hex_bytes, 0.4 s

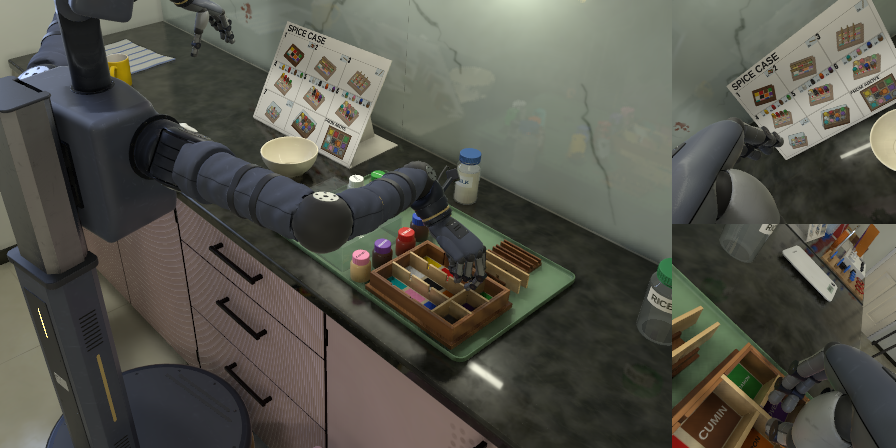R 251 883 1084, 4 100 -7, 77 -8 -64, 12, tips 15 34 125, 24 60 126, 6 61 125, -10 42 63, -22 40 56. L -302 626 1673, 0 100 0, -64 0 -77, 96, tips 15 12 123, 21 -106 124, 4 -106 125, -13 -107 122, -28 -104 102. Base. Camera 960, 0 57 82, 100 0 0

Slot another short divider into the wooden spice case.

9768087B982882C471E0C8008008008008008008008008008017F481980B7FE80E800800800800800800000800800800800800800800800800800800800800800800800800800
